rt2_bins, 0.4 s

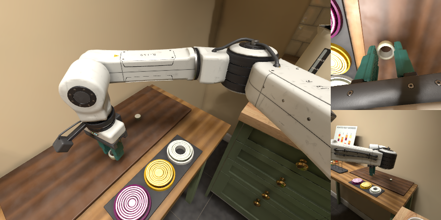R 795 100 60, 0 0 -100, 92 38 0, 31. Base. Camera 507 144 459, 56 -45 -69, -63 -78 0

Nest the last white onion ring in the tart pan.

0 94 70 137 128 128 128 180 128 128 128
